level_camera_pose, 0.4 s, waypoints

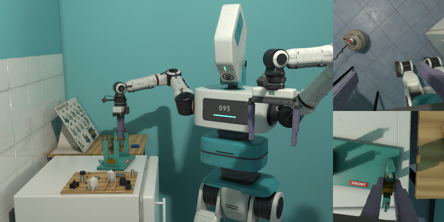R -245 481 1870, 0 100 0, 17 0 99, 21. L 341 309 1144, 0 100 0, -83 0 55, 128. Base. Camera 607, 0 18 98, 100 1 0
R439620717500600500517500599021 L585577536500600500417500555128 B500500500

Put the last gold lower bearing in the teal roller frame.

R439636717500600500517500599000
